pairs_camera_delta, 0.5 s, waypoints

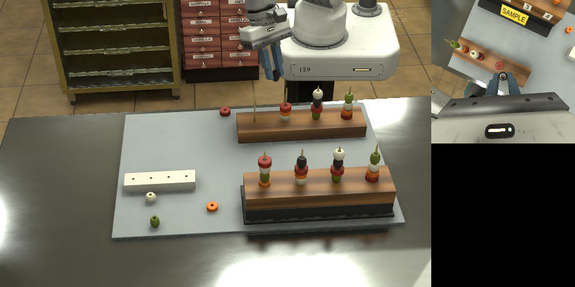R 137 -167 1499, 23 90 36, -85 37 -38, 19. Camera 1930, -4 -76 -65

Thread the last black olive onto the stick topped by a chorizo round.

position x=+25 y=+16 z=-6 rotation rx=+0.0 ry=+0.3 rz=+0.0 grip=-2
